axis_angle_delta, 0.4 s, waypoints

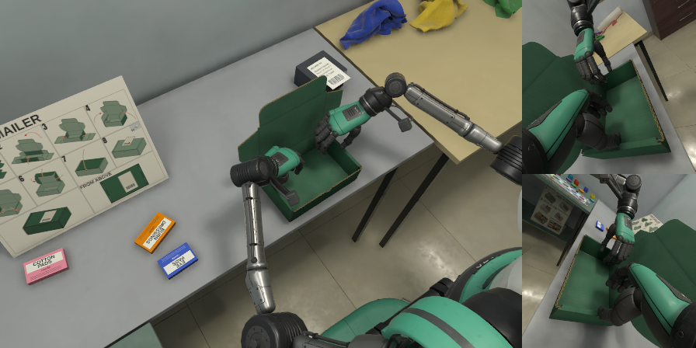R 549 -58 890, 3 15 -99, 20 97 15, 43, tips 15 19 124, 21 77 125, 4 77 125, -12 78 121, -28 80 109. L 540 93 872, 5 -15 -99, -31 94 -16, 44, tips 16 -19 125, 21 -77 125, 4 -78 125, -12 -78 121, -27 -80 109. Base. Camera 124 456 1777, 44 -29 -85, -52 -85 2

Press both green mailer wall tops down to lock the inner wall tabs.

right position: 0.1 0.1 -2.2; rotation: 0.66 0.74 0.13 0.9; gripper: 5.9; thumb: 0.0 -1.6 0.1; middle: 0.0 0.0 0.0; ring: 0.0 0.0 0.0; little: 0.0 0.0 0.0
left position: 0.2 1.0 -2.1; rotation: -0.83 0.55 0.11 0.8; gripper: 7.1; thumb: -0.4 2.8 -0.3; index: 0.0 0.0 0.0; middle: 0.0 0.0 0.0; ring: 0.0 0.0 0.0; little: 0.0 0.0 0.0
base: 0.0 0.0 0.0
